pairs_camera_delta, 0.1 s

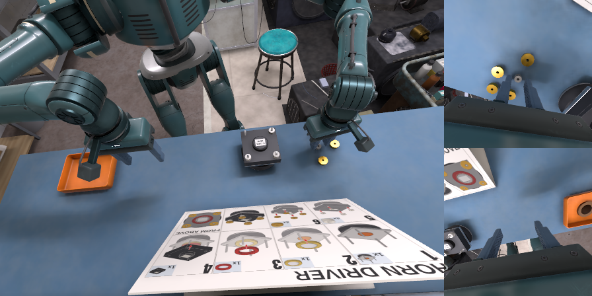R -179 22 492, 12 45 88, -99 11 8, 68. L 272 -14 596, 13 44 89, -96 27 1, 27. Base. Camera 587, -13 -44 -89

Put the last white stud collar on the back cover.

R: position x=+0 y=+0 z=+0 | L: position x=+1 y=+3 z=+5 rotation rx=+0.1 ry=+0.0 rz=+0.0 | base forward=+0 left=+0 turn_left=+0.0
